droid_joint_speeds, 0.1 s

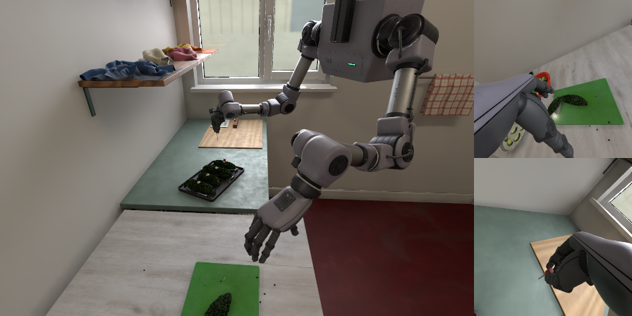R joints 7 16 89 -20 -90 81, 447 -481 150, 0 0 -100, 12 -99 0, 4, tips 15 36 124, 21 57 126, 5 52 124, -12 43 56, -28 40 51. L joints 23 24 88 24 -74 -1, 593 425 239, 0 0 -100, -100 0 0, 96, tips 15 12 123, 26 -105 124, 5 -106 125, -16 -106 122, -40 -102 103. Torso joints 585. Base. Camera 811 782 674, -31 -82 -47, -93 37 -3

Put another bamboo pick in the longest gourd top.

[-0.09, -0.22, 0.21, -0.15, 0.30, -0.58, 1.00, 0.000, 0.000, 0.000, 0.000, 0.000, 0.000, 0.000, 0.000, 0.000, 0.000, 0.000, 0.000, 0.000, 0.000, 0.000, 0.01, 0.01, -0.02, 0.00, 0.00, -0.01, 0.00, 0.000, 0.000, 0.000, 0.000, 0.000, 0.000, 0.000, 0.000, 0.000, 0.000, 0.000, 0.000, 0.000, 0.000, 0.000, 0.000, 0.000, 0.000, 0.00]
